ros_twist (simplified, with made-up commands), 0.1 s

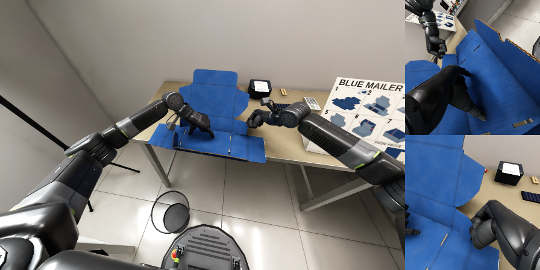R 604 -104 843, -7 53 -85, 100 2 -7, 0, tips 21 45 81, 17 49 125, 6 43 75, -10 41 66, -22 39 60. L 544 101 813, 14 -1 -99, 0 100 -1, 72, tips 15 13 123, 15 -104 124, 6 -44 75, -10 -40 66, -21 -39 59. Base. Head 10 43. Camera 125 14 1310, 64 13 -76, 17 -98 -2

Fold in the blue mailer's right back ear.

right_twist: {linear: {x: -0.066, y: 0.088, z: 0.071}, angular: {x: -0.41, y: -0.59, z: 0.14}}
right_gripper: {position: 0.000}
right_thumb: {thumb_x: 0.000, thumb_y: 0.000, thumb_z: 0.000}
right_index: {index_x: 0.000, index_y: 0.000, index_z: 0.000}
right_middle: {middle_x: 0.000, middle_y: 0.000, middle_z: 0.000}
right_ring: {ring_x: 0.000, ring_y: 0.000, ring_z: 0.000}
right_little: {little_x: 0.000, little_y: 0.000, little_z: 0.000}
left_twist: {linear: {x: 0.000, y: 0.000, z: 0.000}, angular: {x: 0.00, y: 0.00, z: 0.00}}
left_gripper: {position: 0.056}
left_thumb: {thumb_x: 0.000, thumb_y: 0.000, thumb_z: 0.000}
left_index: {index_x: 0.000, index_y: 0.000, index_z: 0.000}
left_middle: {middle_x: 0.000, middle_y: 0.000, middle_z: 0.000}
left_ring: {ring_x: 0.000, ring_y: 0.000, ring_z: 0.000}
left_little: {little_x: 0.000, little_y: 0.000, little_z: 0.000}
cmd_vel: {linear: {x: 0.000, y: 0.000}, angular: {z: 0.00}}
head: {pan: 0.00, tilt: 0.00}
